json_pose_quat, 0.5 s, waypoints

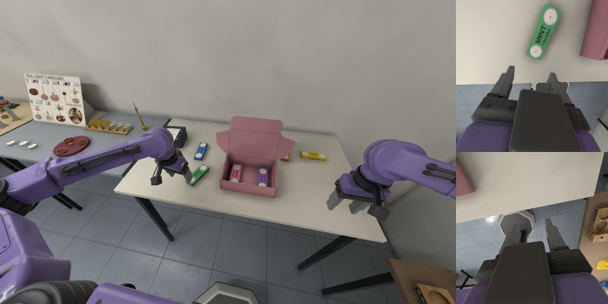R 419 -280 152, 0 0 -100, -1 -100 0, 53. L 471 274 99, 19 -5 -98, -18 -98 2, 70. Base. Head 11 44. Camera 131 16 599, 71 14 -69, 19 -98 0
{"right": {"position": [0.419, -0.280, 0.152], "rotation": [0.001, 1.000, -0.004, -0.001], "gripper": 0.053}, "left": {"position": [0.471, 0.274, 0.099], "rotation": [0.019, 0.991, -0.089, 0.095], "gripper": 0.070}, "base": [0.000, 0.000, 0.000], "head": [0.194, 0.768]}

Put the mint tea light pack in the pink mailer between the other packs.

{"left": {"position": [0.512, 0.259, 0.090], "rotation": [0.025, 0.972, -0.196, 0.129]}, "base": [0.000, 0.000, 0.001]}
